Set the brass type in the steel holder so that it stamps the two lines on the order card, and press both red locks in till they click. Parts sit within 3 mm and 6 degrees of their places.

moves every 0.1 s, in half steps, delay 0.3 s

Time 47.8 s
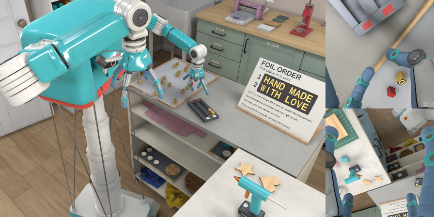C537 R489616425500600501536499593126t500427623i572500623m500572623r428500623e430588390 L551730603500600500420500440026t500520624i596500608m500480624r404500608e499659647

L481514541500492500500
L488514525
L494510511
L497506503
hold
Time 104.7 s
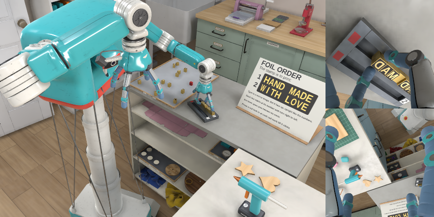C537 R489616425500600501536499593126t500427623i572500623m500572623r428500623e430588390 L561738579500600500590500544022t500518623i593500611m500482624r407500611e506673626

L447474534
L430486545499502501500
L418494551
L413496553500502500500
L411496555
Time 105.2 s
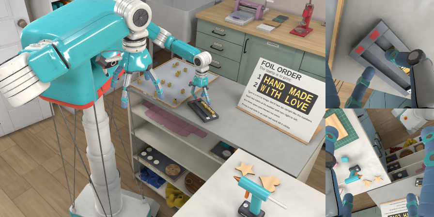C537 R489616425500600501536499593126t500427623i572500623m500572623r428500623e430588390 L554730584500600500590499544025t500519623i596500609m500481624r404500609e502671634

L413496556500502500500
L413498556
L413498556500502500500
L411498555
L411498555500502500500
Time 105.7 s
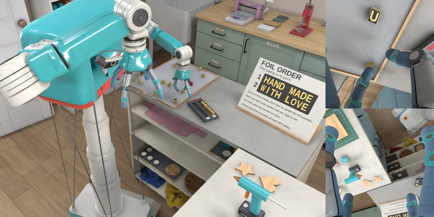C537 R489616425500600501536499593126t500427623i572500623m500572623r428500623e430588390 L531729598500600500591500542026t500520623i596500609m500480624r404500609e483665652

L411498555500502500500
L413498556
L413498556501502501500
L413496556501504501500
L411496555
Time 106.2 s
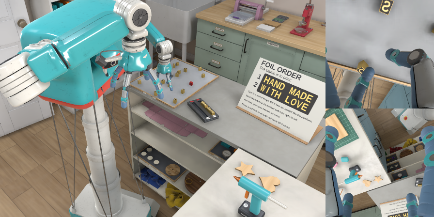C537 R489616425500600501536499593126t500427623i572500623m500572623r428500623e430588390 L506730613500600500591500541026t500520623i596500609m500480624r404500609e463650666

L417500552500502500500
L426504547
L440508538e459462501
L456512529501502499500
L470514518
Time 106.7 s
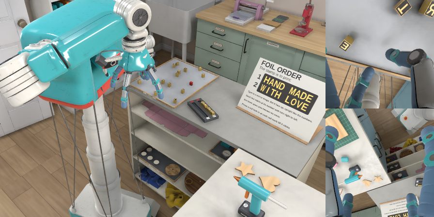C537 R489616425500600501536499593126t500427623i572500623m500572623r428500623e430588390 L483730627500600500592500538026t500520623i596500609m500480624r404500609e445632671

L484512510
L493508504
hold
hold
hold
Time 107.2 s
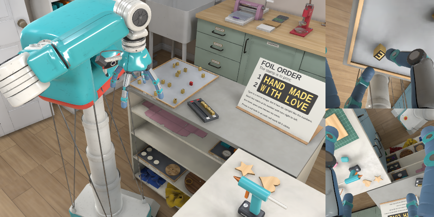C537 R489616425500600501536499593126t500427623i572500623m500572623r428500623e430588390 L472733634500600500593500537026t500520623i596500609m500480624r404500609e437627670

L500498500
hold
L500500500
hold
L500498500
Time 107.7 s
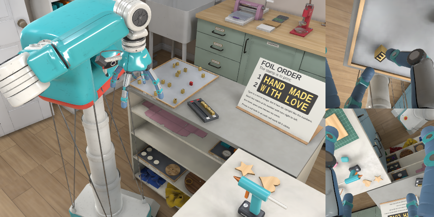C537 R489616425500600501536499593126t500427623i572500623m500572623r428500623e430588390 L472734634500600500593500537026t500520623i596500609m500480624r404500609e436628670

hold
hold
L500504497500492500500
L501512496500486500500
L501518496
